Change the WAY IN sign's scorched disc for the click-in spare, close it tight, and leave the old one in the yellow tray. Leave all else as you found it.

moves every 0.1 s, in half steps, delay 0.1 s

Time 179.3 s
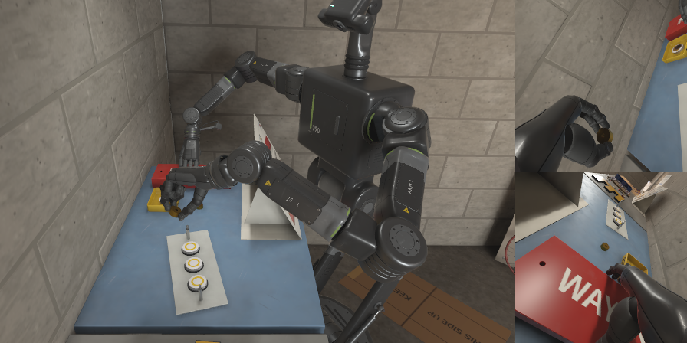C529 R442680567500600501502501400096t515470612i521623613m504623614r487624610l471620590e493586619 L456617417457589489577531445018t515471625i524439625m506437624r490457556l478458551e561611378

Rt500506504i500491507m500491507r500492506l501491508
Rt500512507i500488508m500488508r500489508l501489509
Ri500486508m500487508r500489508l500490508 Li497510497m500508497
Rt500506504i500496502m500491504r500492505l500494504
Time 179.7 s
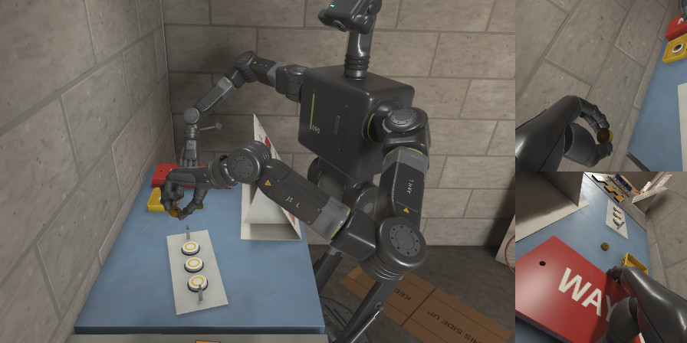C529 R442680567500600501502501400096t515475616i521616619m504616620r488617615l472612597e493586619 L456617417457589489577531445018t515471625i524439625m506437624r490457556l478458551e561611378

Rt500501500i500494502m500500498l500498502
Rt500501499m500503497r500498501
Rt500504501i500492504m500498501l500499501
Rt500509503i500492504m500495502l500496502
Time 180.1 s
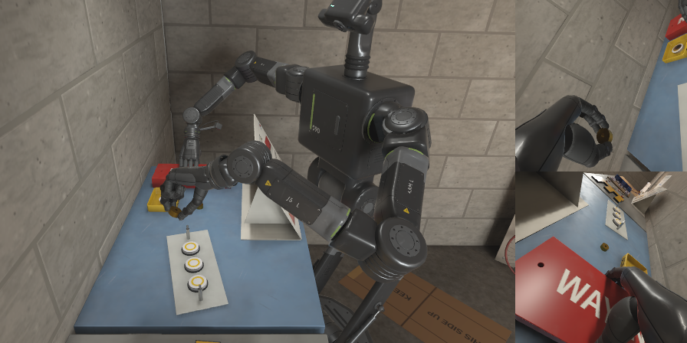C529 R442680567500600500502500400096t515476617i521613620m504612621r488611620l472606601e494586619 L456617417457589489577531445018t514471625i523438625m506437625r490457556l478458551e561611378

Ri500491504
Ri500489504r500498500
Rt499507502i499488504m500496501r500497501
Rt499508502
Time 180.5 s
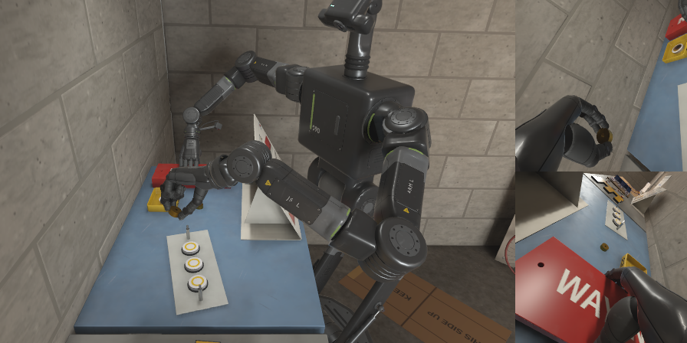C529 R442680567500600500502500400096t515479618i521614620m504611623r488611620l472602603e494586619 L456617417457589489577531445018t514471625i523438625m506437625r490457556l478458551e561611378

Rt499509503i499488504m500495501r500498501
Rt500510503m500494501r500497501 Lt501482494i499509496
Rt500511504i500487505
hold
Rt499513504i500485506m500493502r500496501
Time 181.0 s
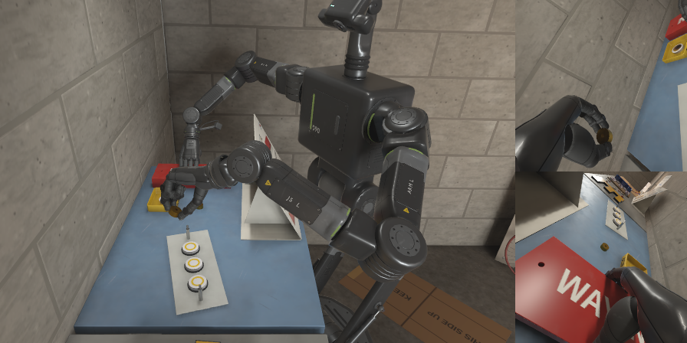C529 R442680567500600500502500400096t515480619i521614620m504611623r487611620l472602603e494586619 L456617417457589489577531445018t514471624i523439624m506437624r490457556l478458551e561611378

Lt502480493i499509497
Rt499515504i499483506m500492502
hold
R503496495t499517504i499481506m500491501
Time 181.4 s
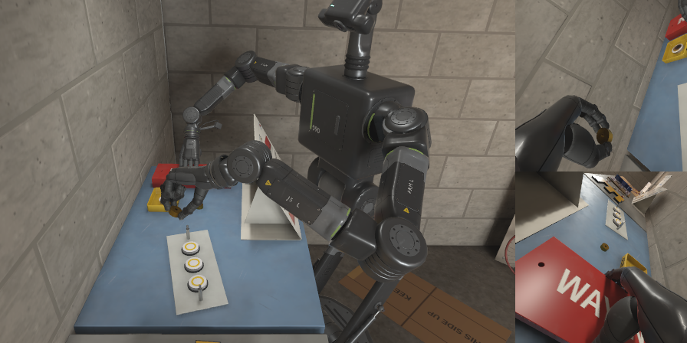C529 R442679567500600501502501400096t515480619i521615620m504611623r487611620l472602603e494586619 L456617417457589489577531445018t514471624i524439624m506437625r490457556l478458551e561611378

R504474489500504500500
R504448475500508500500
R508428447500516500500
R513422421500524500500t497516504m501490502r501496501
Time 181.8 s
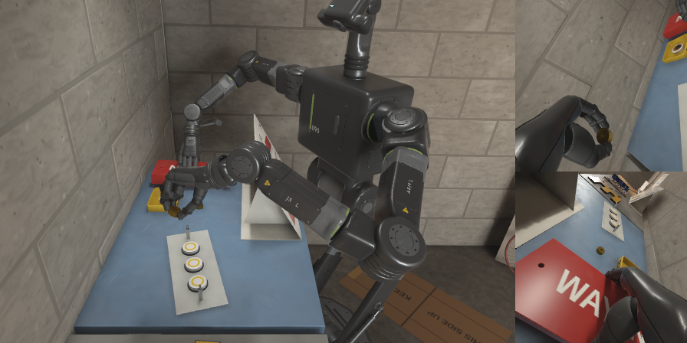C529 R442674564500600501498501400096t516481619i521614620m504611623r487611620l472602603e496586620 L456617417457589489577531445018t514471624i524439624m506437625r490457556l478458551e561611378

R516424404499528502500
R515424401499530502500
R515426401500530500500t496516504i500483506 Lt502481494m500510496
R516428399498530499500
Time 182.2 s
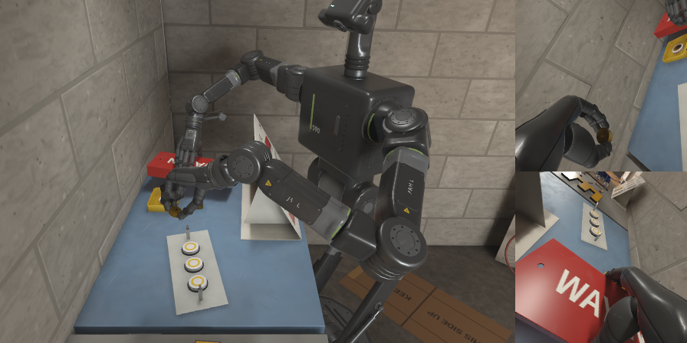C529 R445660546500600501480501402096t516480619i521613621m504611623r488611620l472602603e498585622 L456617416457589489577531445018t514471624i524439624m506437625r490457556l478458551e561611378

R517432398498530499500
R518438396498532499500
R519446390499534502500
R518458387499534502500e422482437 Le500500500
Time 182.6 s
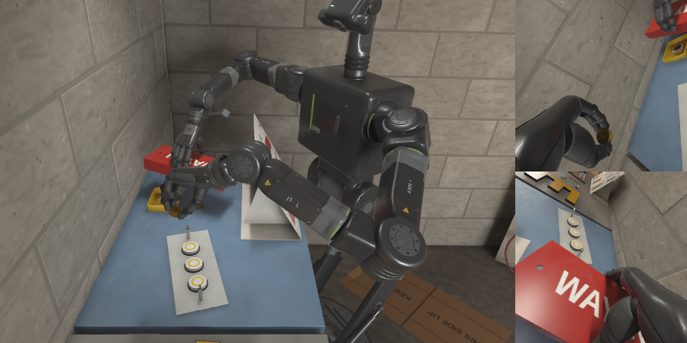C529 R447647526500600501460501408096t515480619i522614621m504611623r488611619l472602603e491584618 L456617417457589489577531445018t514471624i524439624m507437625r490457556l478458551e561611378

R519470385500534500500
R518480382498536499500
R522494380498538499500t497515503
R520504379500538500500
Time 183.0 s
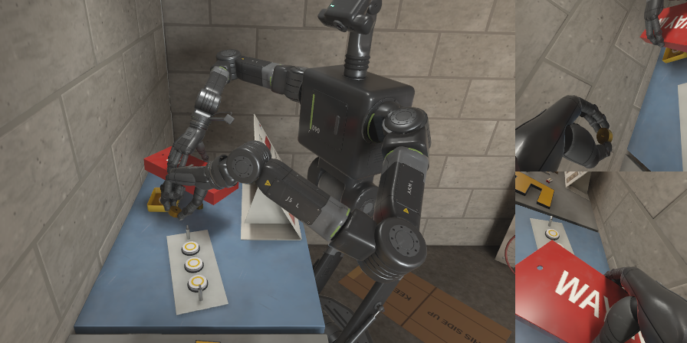C529 R450643504500600501440501420096t515480619i522614621m504611623r488611619l472602603e475581603 L456617416457589489577531445018t514471624i524439624m507437625r490457556l478458551e561611378

R519512381500536500500e422504355
R520518383499536502500e435506347
R520524388499536502500 Lt503481494
R520530388499536502500
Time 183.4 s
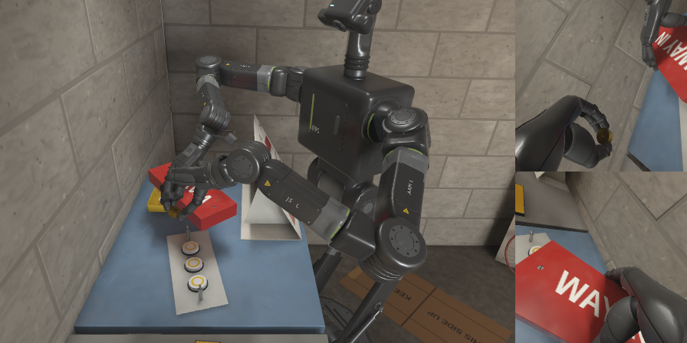C529 R453646480500600501422501437096t515481619i522614621m504611623r488612619l472603603e459581576 L456617416457589489577531445018t514471624i524439624m507437625r490457556l478458551e561610378

R520534388500534500500
R519538390500534500500e499532347
R518542396499532502500e512532356
R516540404499530502500
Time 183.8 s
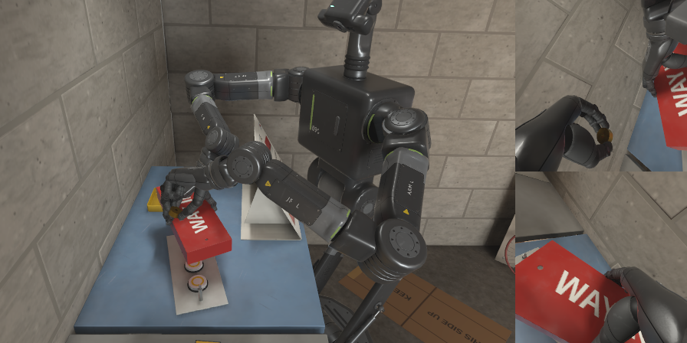C529 R456654458501600501410501457096t515481619i522614621m504611623r488612619l472603603e454588546 L456617416457589489577531445018t515471624i524439624m507437625r490457556l478458551e561611378

R514536424500524500500t496513503i498482506m501489502
R510524444500516500500
R506512472499510502500
hold
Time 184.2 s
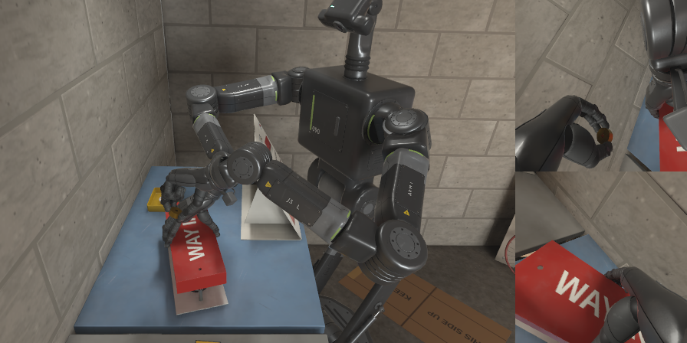C529 R458661443501600501404501471096t515480619i521614621m504611624r488611619l472603603e458594525 L457617416457589489577531445018t515471624i524439624m507437625r490457556l478458551e561611378

R500498504
hold
hold
Rt497512503
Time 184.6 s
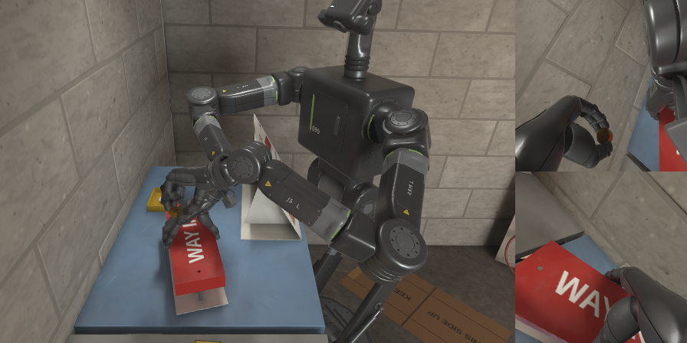C529 R458661443500600501404500472096t515480619i521614621m504611624r488611619l472603603e459595524 L456617416456589489577531445018t515471624i524439624m507437625r490457556l478458551e561611378

hold
R500496504
hold
hold
hold
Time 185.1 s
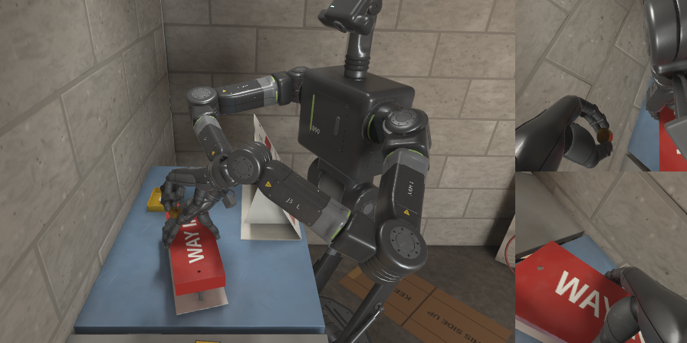C529 R458661443500600501404500472096t515480619i521614621m504611624r488611619l472603603e459595524 L456617416456589489577531445018t515471624i524439624m507437625r490457556l478458551e561611378

R499502506495500497500
R498514508489500496500
R498534508489500496500
R499548506492500498500e502526508
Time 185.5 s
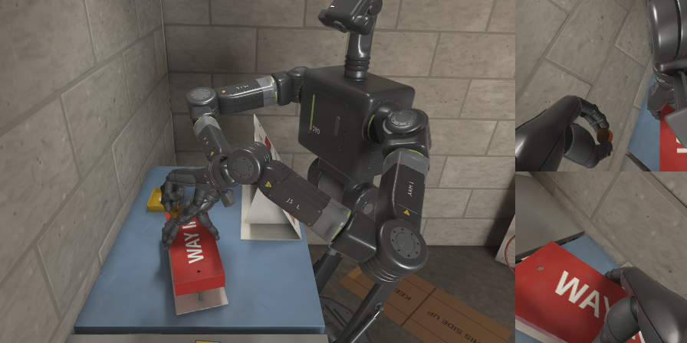C529 R458663444502600496404501472096t515480619i521614621m504611624r488611619l472603603e458596526 L456617416456589489577531445018t515471624i524439624m507437625r490457556l478458551e561611378

R500550504
R501540503
R504522502
hold
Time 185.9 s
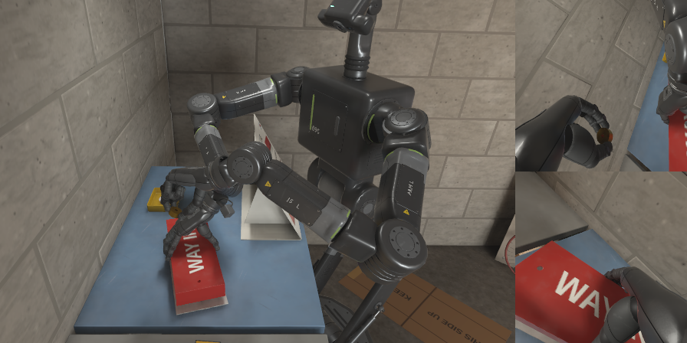C529 R458673444503600494404501472096t515480619i521614621m504611624r488611619l472603603e459601527 L456617416457589489577531445018t515471624i524439624m507437625r490457556l478458551e561611378

R501498503
hold
Rm501488502r500495502 Lt503480494i498509498m499510495
hold
R501498503
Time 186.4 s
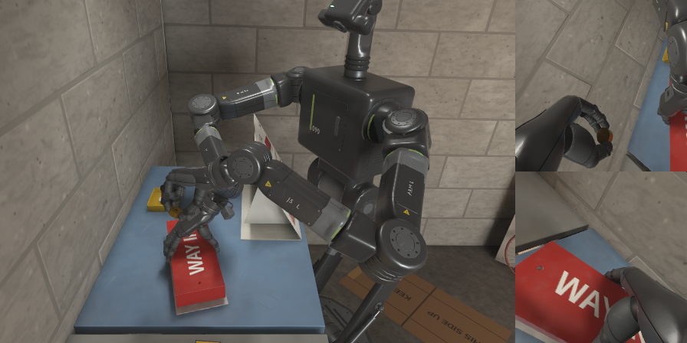C529 R458673444502600494404501472096t515480619i521614621m504611624r488611620l472603603e459602527 L456617416457589489577531445018t515471624i524438625m507437624r490457556l478458551e561611378

R501500503
R501504503t498512503r500494502
R503506504
R503506504
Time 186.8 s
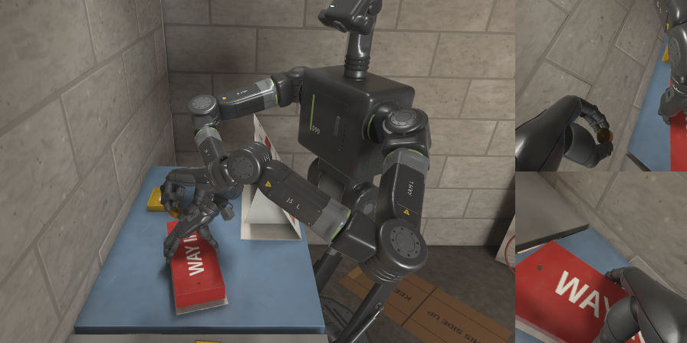C529 R458674444502600494404501472096t515480619i521613621m504610624r487611620l472603603e460603527 L456617416457589489577531445018t516471624i524438625m506438624r490457556l478458551e561611378

R501506503
R501508503
R501508503
R501508503498500499500
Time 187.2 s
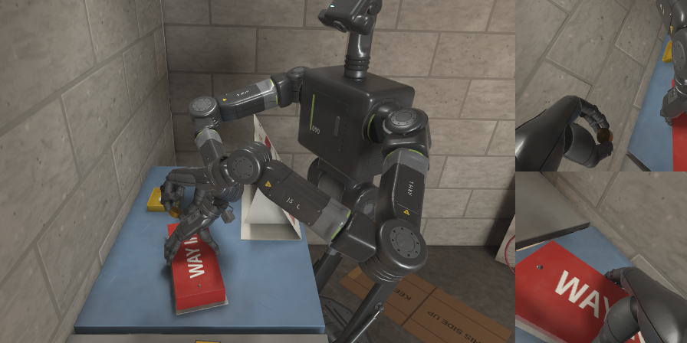C529 R458677444502600494404501472096t516480619i521613621m504610624r487611620l472603603e460604527 L456617416457589489577531445018t516471624i524438625m506438624r490457556l478458551e561611378

R501504503
R501500503
hold
Rt496512503i500484505
hold
R501500503t498510503i500488504m501492502r500496501l500499501 Lt501480493i498510496
Rt499503501i499497502m500497501r500499500l500500501
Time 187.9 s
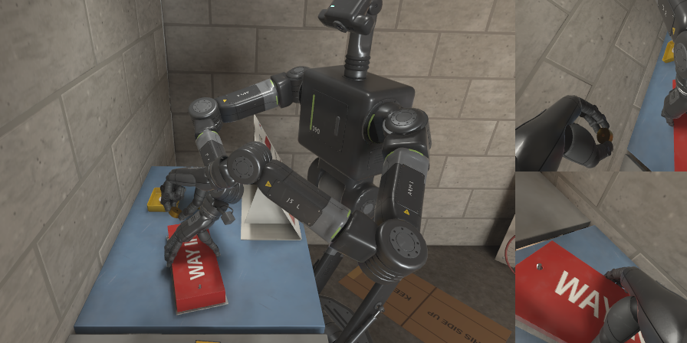C529 R458678444502600493404501472096t516479619i521613621m504610624r487611620l472603603e460605527 L456617416457589489577531445018t516471624i524438625m506438624r490457556l478458551e561611378

Rt500500499i499501500m500501500r500501500l500501500
Rt500499499i500501499m500501499r500501499l500502499
Rt500498498i500500499m500502498r500502499
Rt500498499i500502499m500502498r500503498l500503498
